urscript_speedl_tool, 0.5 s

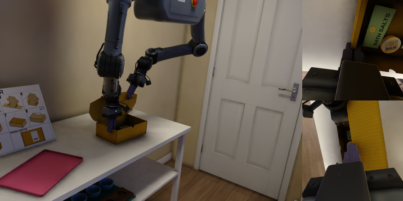R -89 382 1460, -35 82 -44, -78 0 63, 0. L -160 538 1333, 0 100 0, 63 0 77, 8. Base. Camera 610, 2 26 96, 100 -9 0

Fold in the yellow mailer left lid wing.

speedl(in_tool([0.037, 0.004, -0.135, 0.01, -0.03, 0.00]), a=5) # right
rq_move(214) # right
speedl(in_tool([0.000, 0.000, 0.000, 0.00, 0.00, 0.00]), a=5) # left
rq_move(170) # left
set_base([0.000, 0.000, 0.000])
